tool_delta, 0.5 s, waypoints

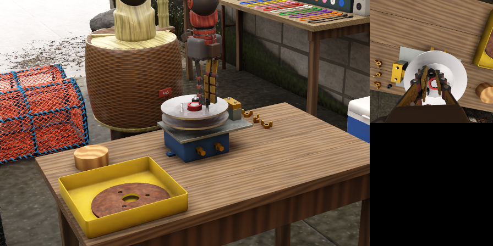R 40 551 1563, 0 100 -1, -75 0 -66, 19. Base. Camera 727, -2 37 93, 100 4 0

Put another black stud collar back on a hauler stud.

R499498501500500500481 B500500500
